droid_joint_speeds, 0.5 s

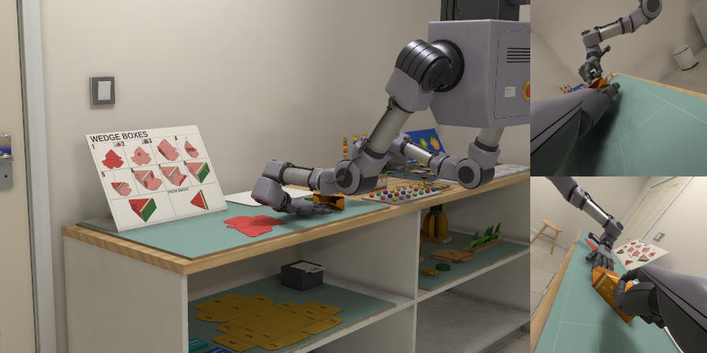R joints 16 5 92 59 -80 -63, 537 -125 837, 15 37 -92, 35 85 40, 0, tips 33 78 95, 27 111 121, 5 40 64, -11 37 59, -27 36 54. L joints 29 0 62 59 -92 -90, 522 90 763, -1 -37 -93, 2 93 -37, 28, tips 56 -104 74, 30 -141 100, 5 -153 102, -20 -145 98, -44 -120 88. Torso joints 453. Base. Camera -944 1649 1297, 72 -67 -17, -68 -73 0

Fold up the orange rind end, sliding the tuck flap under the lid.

[0.00, 0.00, 0.00, 0.00, 0.00, 0.00, 1.00, 0.000, 0.000, 0.000, 0.000, -0.004, 0.001, 0.000, 0.000, 0.000, 0.000, 0.000, 0.000, 0.000, 0.000, 0.000, 0.01, -0.06, 0.08, -0.05, -0.02, 0.09, 0.71, 0.000, 0.000, 0.000, 0.000, 0.000, 0.000, 0.000, -0.002, -0.001, 0.000, 0.000, 0.000, 0.000, 0.000, 0.000, 0.000, 0.000, 0.000, 0.000]
